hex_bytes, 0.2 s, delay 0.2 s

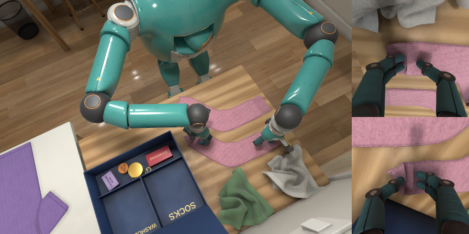R 8 834 253, 0 100 0, 87 0 -49, 24, tips 0 -21 146, 12 20 147, -12 20 146. L 266 831 234, 0 100 -1, -90 0 -43, 24, tips 0 21 146, 12 -20 147, -12 -20 147. Base. Camera 852, -9 92 38, 100 9 0

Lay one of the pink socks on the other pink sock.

801818806800800800ED38008238008007D88008007DD80080181E7FF800800800EC18007DA800800824800800823800800800800
